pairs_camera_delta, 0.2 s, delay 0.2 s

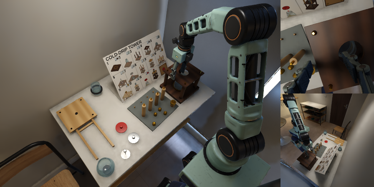R 214 -117 1008, 0 59 81, 76 -53 38, 69. Base. Camera 914, 1 -60 -80

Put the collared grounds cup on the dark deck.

position x=-24 y=+13 z=-37 rotation rx=+0.9 ry=-0.3 rz=+1.2 | base forward=+0 left=+0 turn_left=+0.0
